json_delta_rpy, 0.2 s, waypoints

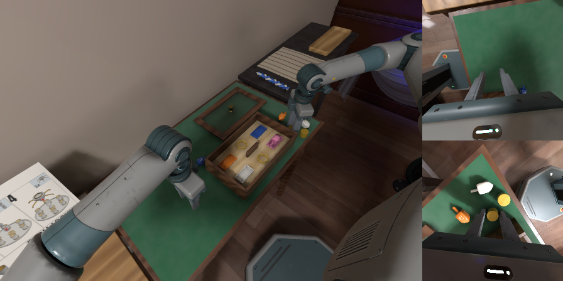R 470 -328 23, 0 0 -100, -77 64 0, 42. L 475 207 131, 0 0 -100, 100 9 0, 42. Base. Camera 229 284 702, 50 -37 -78, -66 -75 -7

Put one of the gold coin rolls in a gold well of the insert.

{"right": {"position": {"x": -0.6, "y": 0.1, "z": 0.0}, "grip": 0.02}, "left": {"position": {"x": -0.1, "y": -0.2, "z": 0.1}}, "base": {"forward": 0.1, "left": -0.2, "turn_left": 0.0}}
